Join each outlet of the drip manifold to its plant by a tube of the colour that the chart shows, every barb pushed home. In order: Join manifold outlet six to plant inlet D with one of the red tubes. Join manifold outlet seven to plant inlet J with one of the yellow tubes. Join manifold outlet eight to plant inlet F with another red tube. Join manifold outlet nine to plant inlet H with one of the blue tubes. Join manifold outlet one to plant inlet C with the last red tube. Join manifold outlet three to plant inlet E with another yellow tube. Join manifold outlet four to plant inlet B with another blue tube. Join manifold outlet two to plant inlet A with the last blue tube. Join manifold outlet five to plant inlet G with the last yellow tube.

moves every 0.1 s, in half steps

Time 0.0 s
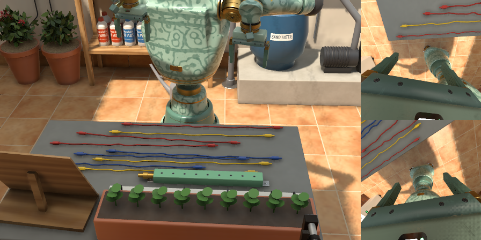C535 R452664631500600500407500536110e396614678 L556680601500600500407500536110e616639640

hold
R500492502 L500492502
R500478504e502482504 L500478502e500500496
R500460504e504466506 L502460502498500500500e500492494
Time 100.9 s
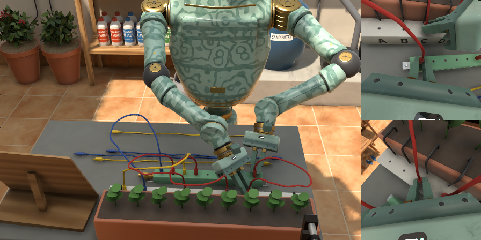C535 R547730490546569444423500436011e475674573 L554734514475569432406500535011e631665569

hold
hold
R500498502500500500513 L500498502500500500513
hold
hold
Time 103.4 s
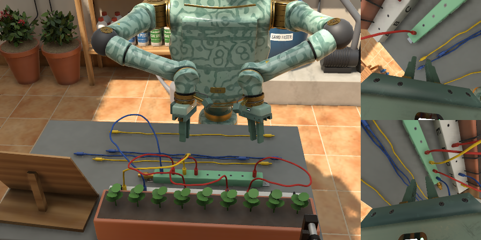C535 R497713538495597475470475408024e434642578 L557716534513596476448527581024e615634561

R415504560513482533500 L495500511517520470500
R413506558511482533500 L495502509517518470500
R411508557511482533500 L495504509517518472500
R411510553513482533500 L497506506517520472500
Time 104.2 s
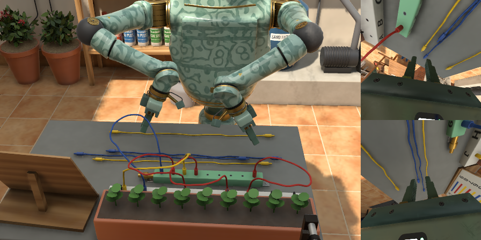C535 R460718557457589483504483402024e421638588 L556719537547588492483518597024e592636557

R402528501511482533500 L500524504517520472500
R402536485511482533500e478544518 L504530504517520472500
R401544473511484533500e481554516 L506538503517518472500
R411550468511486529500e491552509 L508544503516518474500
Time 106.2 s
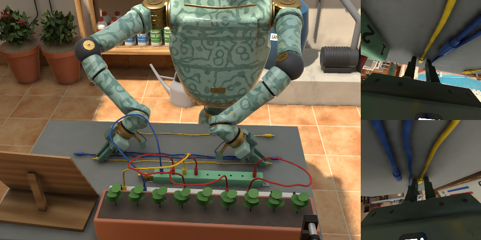C535 R421742547432570481526500403017e415659595 L566743537570571495507500600024e582660559

hold
hold
R500502500500500500483 L500500500500500500476
hold
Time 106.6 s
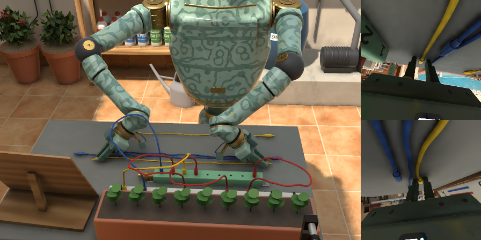C535 R421743547432570481526500403012e415659595 L566743537571571495507500600012e582660559

hold
hold
hold
hold
L500500502500500500510
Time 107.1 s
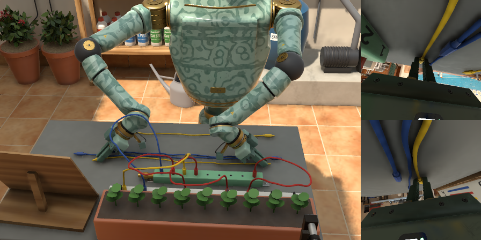C535 R421743547431570481526500403011e415659595 L566743537571571495507500600011e582660559

L500500502500500500507
hold
hold
L498500500
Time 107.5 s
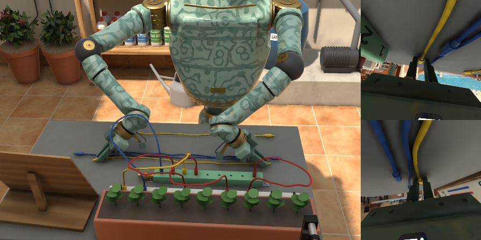C535 R421743547431570481526500403011e415659595 L566743537571571495507500600018e582660559

L494500501
L492500501500500500482
hold
hold
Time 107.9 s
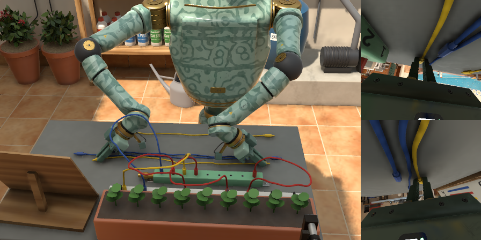C535 R421743547431570481526500403011e415659595 L565743538571571495507500600011e581661559

hold
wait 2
R500478504502502498500 L500476500500498504500
R503452510501506494500 L500450502501494506500
R510424521501510492500 L499424508499488508500
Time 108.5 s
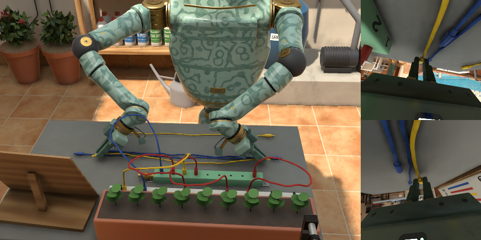C535 R421736549433572483524499403011e413657597 L565737538569573497504500600011e584656558

R515410535503514490500 L499410514499484510500
R522402542503518488500 L498404516499480512500
R530402541505520485500 L496404516501476514500
R539406528504524484500 L493408511500472518500
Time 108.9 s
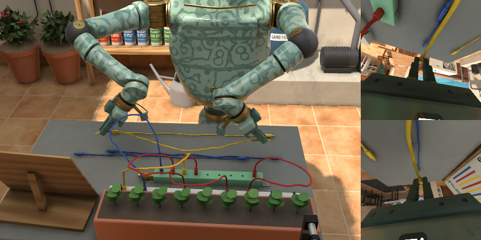C535 R426717557439579492512499401011e408646602 L564717541561579505490501600011e590640557

R545408510504526482500 L490410503498470520500
R551416489502528480500 L487418495498470520500
R554424475500530478500 L485426489496468520500
R557432466500530476500 L485436487494468523500
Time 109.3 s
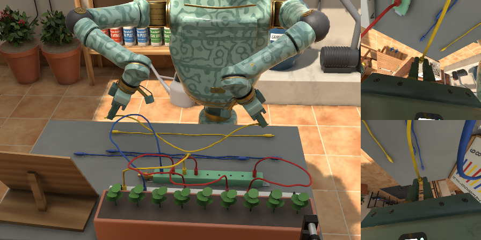C535 R437700554452587503492500400011e411634600 L561701540546588515468501595011e597627559

R559440464498530476500 L485444487492470523500
R561448464496530476500 L485452487490470523500
R563454464494530476500 L483458488490470521500
R563462462492530477500 L483464488488472521500
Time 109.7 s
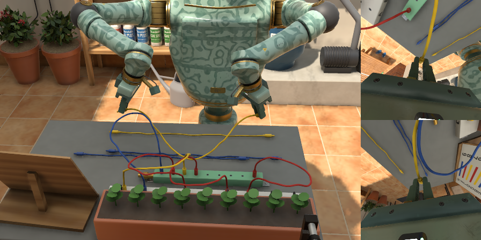C535 R450689547469595509471500404011e417627595 L558691537527595516449500586011e604621562

R561468462492530477500 L483470488486474521500
R561474460490530477500 L483476488486476519500
R562476460488530479500 L483480486486478519500
R560482458488530479500 L483484486484478520500
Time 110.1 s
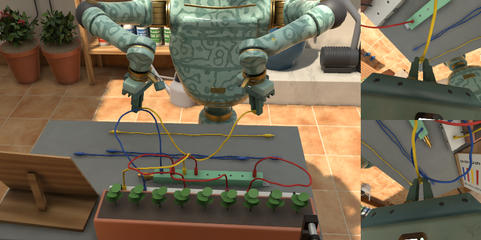C535 R463684538486599508451500413011e423624590 L554687534511599509435500576011e610619564

R558486458486528479500 L483488486484480520500
R558492456484530479500 L483492488484482518500
R558496456484530479500 L483496488482482518500
R556500456482530482500 L483498488482484518500
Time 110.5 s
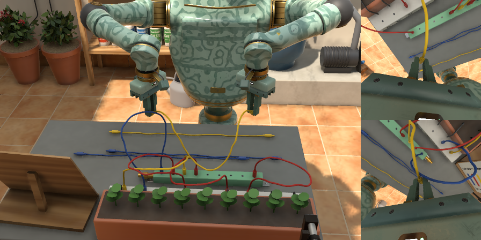C535 R475682529502600499434501425012e428625586 L551685531498600498425500566011e615619565

R556502458482528484500 L483502486482486518500
R554506459480530484500 L483506488481488516500
R552508457478530484500e517504486 L483510488479490516500
R552512457478530484500 L483514488479492514500
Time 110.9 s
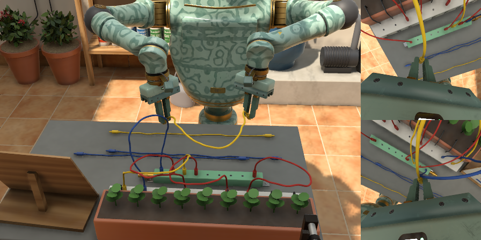C535 R486683520511598485419500441012e431626583 L547687528488598483420500560011e619620566

R552516459479528486500 L485516487479492514500
R548520459477530488500 L485520485479494514500
R546522459475530490500 L485522485479496516500
R547526461475530490500 L485526487479496516500
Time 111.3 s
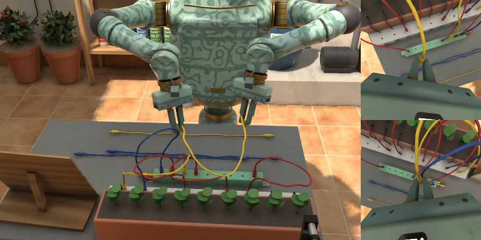C535 R496687511515593467408500460011e436628580 L544691524479593469418500557011e622624566

R545530464475528490500 L485528487479496514500
R541534464475528492500 L485532487479498514500
R539536464473530494500 L485534487479500514500
R539540466473530494500 L485540489479502514500
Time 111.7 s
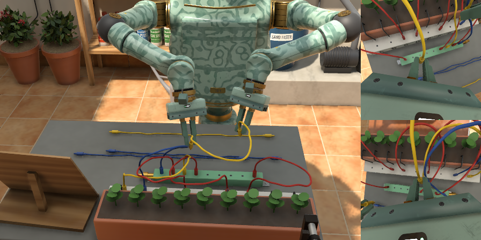C535 R505694503511586449402500480011e443631576 L541698522470585456417500556011e624631565

R537544468474528496500 L487544489479502514500
R533550471474530498500 L487550489479502514500
R530556473474530500500 L487554487479502514500
R528568475474526500500 L485566487481502514500
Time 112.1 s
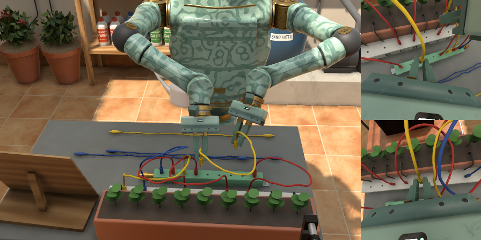C535 R512705497500576434400501501011e454637571 L538709519462574445418500557011e626643564

R526574477478522502500e563558484 L487574487483502512500
R516576482486514501500e553556489 L487576487
R509570485 L489570489
R501556492 L493554493498500500500
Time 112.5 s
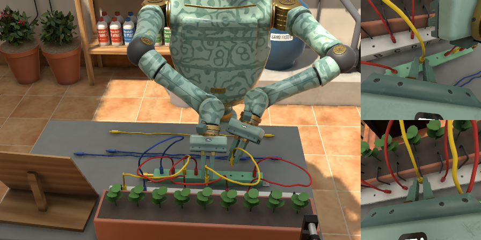C535 R515720493494570429400501510011e464649569 L535724516458569441418500558011e624657564

R500540496 L498538496
R500522500 L500520498
hold
hold
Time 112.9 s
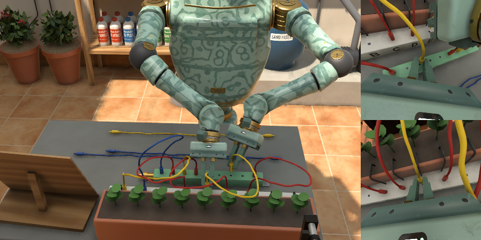C535 R516724492494570429400501509011e466653569 L535728516458569441418500558011e623662564

hold
hold
hold
hold
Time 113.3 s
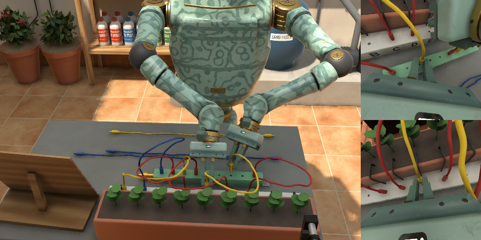C535 R515724493494570429400501509011e466653569 L535728516458569441418500558011e623662564

hold
hold
hold
hold
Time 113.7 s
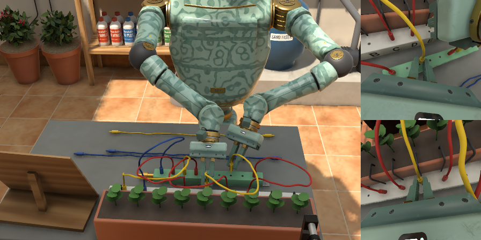C535 R515724493494570429400501509011e466653569 L535728516458569441418500558011e623662564

hold
hold
hold
R498506502 L500506502
R498514502 L500514504
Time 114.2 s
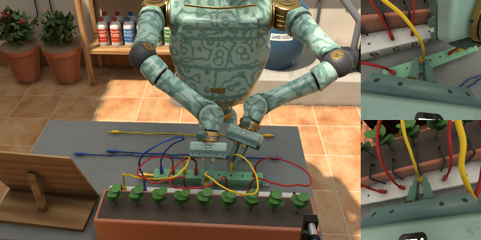C535 R515725493494570429400501509011e466653569 L535729516458569441418500558011e623662564

R498516502 L500516504
R500512502 L500512502
R500512502 L500512500
R500514502 L500514500
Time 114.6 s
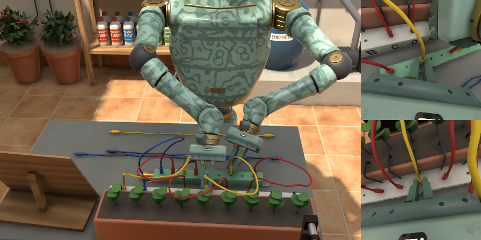C535 R515728493494570429400501509011e466655569 L535732516458569441418500558011e622664565

hold
R500506502 L500506502
L500504502
hold
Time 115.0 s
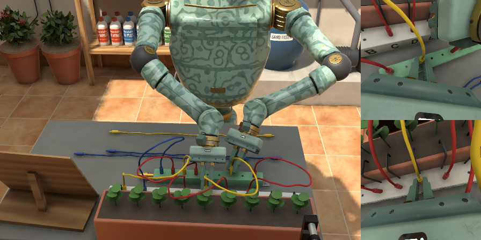C535 R515729493494570429400501509011e466656569 L535733516458569440418500558011e622665565

R500504502 L500504502
R500512502 L500512502
R500522502 L500522502
R500528502 L500528502
R500532502 L500532502
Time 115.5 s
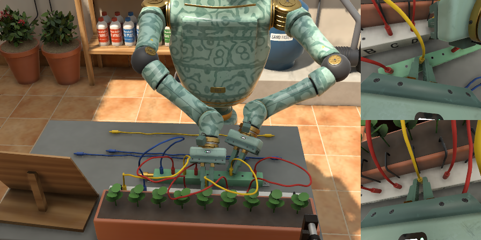C535 R515730493494569428400501509011e467658569 L535734516458567439418501558011e622667565

hold
hold
R500512502e504496500 L500514502e493492495
R500504502 L500506502
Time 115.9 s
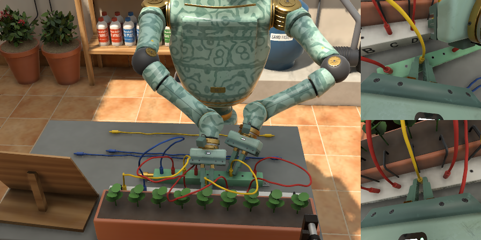C535 R515731493494569428400500509011e467658569 L535735516458567439418501558011e622668565

R500500502 L500500502
R500494502 L500496502
L500494502
hold
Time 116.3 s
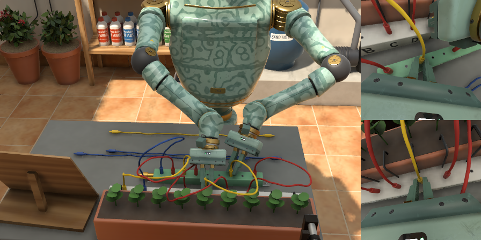C535 R515731493494570429400501509011e467657569 L535735516458569441418500558011e621666565

hold
L500498502
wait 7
R500494502498500500512 L500498502500500500512
hold
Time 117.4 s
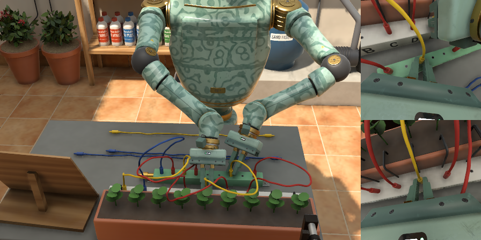C535 R515731492494570429400501509022e467657569 L535735516458569441418500558013e621666565

hold
hold
R500500504 L500498502
R501488514 L505490510
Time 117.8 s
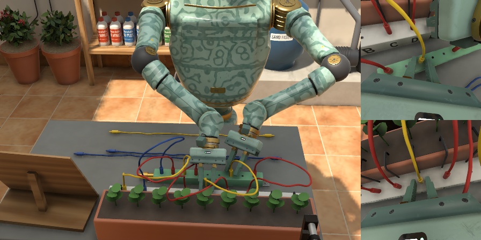C535 R515730493494570429400501509023e467657569 L535735516458569441418500558023e621666565

R502474526 L510478517
R504458540 L516468525
R505446554 L521462530
R506434566e468442503 L528456538
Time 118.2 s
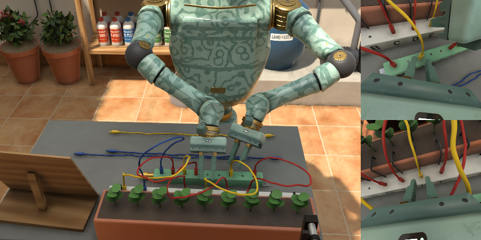C535 R516722501494570429400501509023e462651569 L538729521458569441418500558023e627663566

R505428572502500502500e472434505 L530452541
R503430570507496505500e478436506 L526456538503506492500
R500442562511492509500e483442508 L521468532508510483500
R489460551517486512500 L519476526512512477500
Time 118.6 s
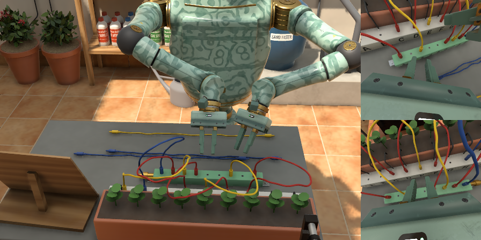C535 R517709515494572431400497506023e457638570 L543720528460573444421503561023e633655568

R478474542522482516500 L518482524513514473500
R469484537526480520500 L518486522513516471500
R463490534526478520500 L516490519513516471500
R459494534528478519500 L516492517513516471500e469446487
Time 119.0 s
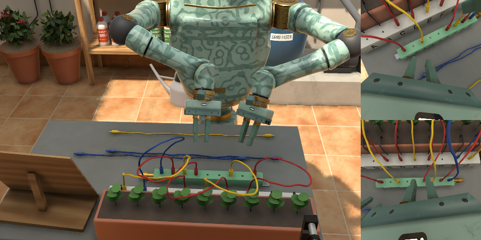C535 R511705523493581442402485490023e451631573 L547717533470584455429512569023e631644566

R455498532526478520500 L513496515515514470500
R453500533526478522500 L513496513513514471500
R453502531526478522500 L513496513513516473500
R451504531526480520500 L513498513513516473500
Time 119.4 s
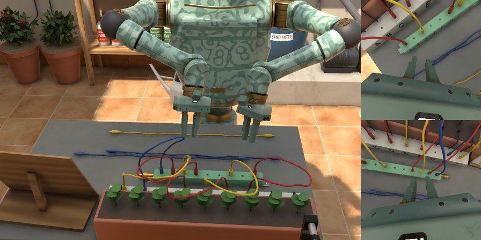C535 R501705529489589456408474471023e445627576 L550717536484592466440518578023e624635564

R451504531526480520500 L511498513513514473500
R449506531526478520500 L513500513513514471500
R449508529526478520500 L513500511511514473500
R447508529526480520500 L513502511511514473500
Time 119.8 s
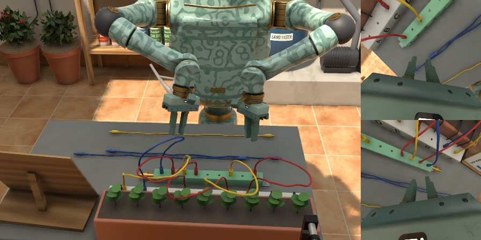C535 R491706535482594470418469452023e440626578 L553717538499597475452521585023e617631562

R447508529526480520500 L513502511511514473500
R447510529524480520500 L513502511513514473500
R446512527524478520500 L513504511513514473500
R446514527524478520500 L513504509512514475500
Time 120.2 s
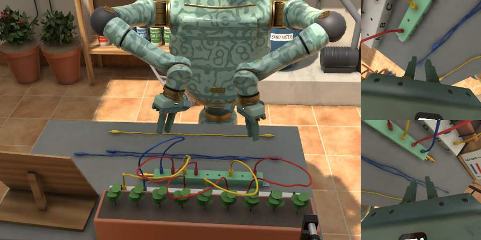C535 R480709541472594483431468435023e436627580 L555717540516597483465521591023e609628561

R446516527526478522500 L513504509512514475500
R444516527526480522500 L515506509511514473500
R444518527524480520500 L515508509511514473500
R442520528524478520500 L513508509511514473500
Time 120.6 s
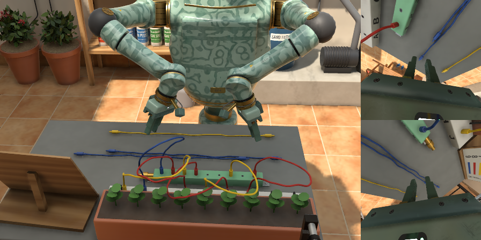C535 R468712546460592494446472420023e434628581 L558719542532594489479519596023e601628559

R444522527524478520500 L515510511513514473500
R444524525524480520500 L515512509512514475500
R444526525524480520500e486534501 L517516508512514475500
R444530525524478520500e480550504 L517518506511514473500e467526495
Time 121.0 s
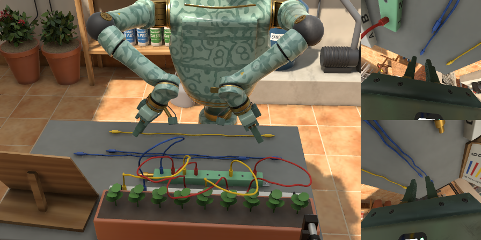C535 R456718551448585503463480409023e432633581 L561722543549587493492513599023e592631558

R444534525524478520500e480556504 L517522506511514473500e471540495
R444540523524478520500e488552501 L519528506512514475500e472542497
R448546521524480520500e490554503 L523532506512514475500e476548496
R454550518522482518500e490560505 L522538504510514477500e484558498
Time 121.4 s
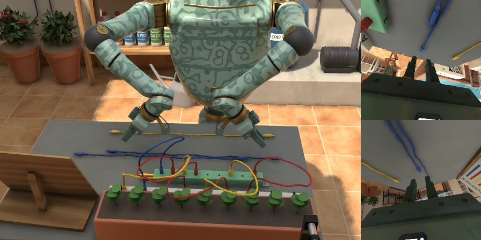C535 R445726556436576508480493402023e428644582 L565727545564577495503504600023e586639557

R461548514515484515500 L518542504508510481500e494564499
R473542509509490509500 L516538502505506489500e504556500
R482532506 L512530501e508540499
R492518505 L508516501
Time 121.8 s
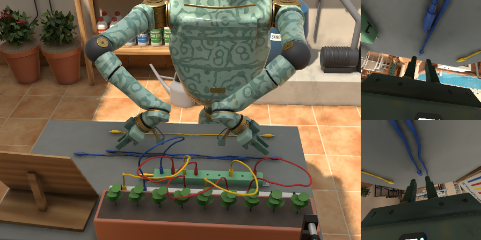C535 R438735558430570509487500401023e428653583 L569735545570571495508499600023e586651557

hold
hold
hold
R488508503500498500493 L514510499498502498500
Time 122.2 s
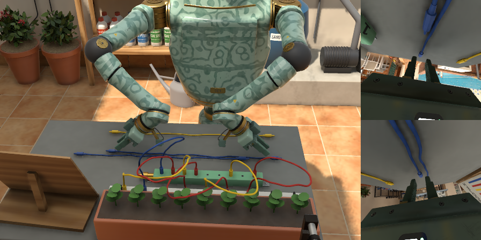C535 R438736558430570509487500401023e427653583 L569736545570571494508500600023e587651557

R476518506502496498500 L528520497
R473524507502496498500 L530526499e530528501
R476524506e482524518 L526524500500502500500e534536503
R484520504e486528517 L520522500e524530504
